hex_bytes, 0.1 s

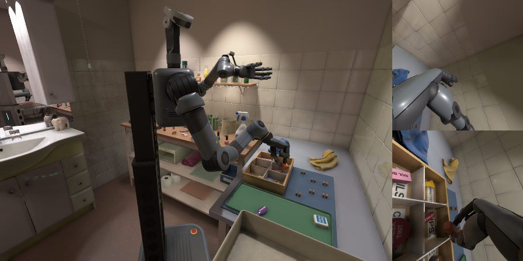R 437 445 804, 13 86 -48, 99 -8 12, 5, tips 16 31 123, 25 60 125, 6 45 63, -14 43 56. L 366 -15 1001, 70 -14 -70, -71 -30 -64, 96, tips 17 13 122, 29 -106 123, 6 -107 125, -18 -107 121. Base. Camera 552, 0 32 95, 100 1 0

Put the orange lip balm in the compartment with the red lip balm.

8217F8838800800800FFF800800800800800800800800800800800800800800800800800800000800800800800800800800800800800800800800800800
